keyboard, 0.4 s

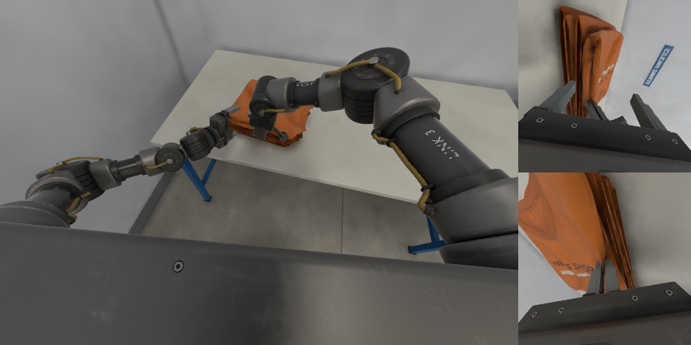R 25 554 538, 5 80 60, -41 56 -72, 4. L -91 508 520, 50 31 81, 16 -95 26, 99. Base. Head 5 60. Camera 641, 0 87 50, 100 0 0

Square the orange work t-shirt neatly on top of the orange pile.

R> r5 x4
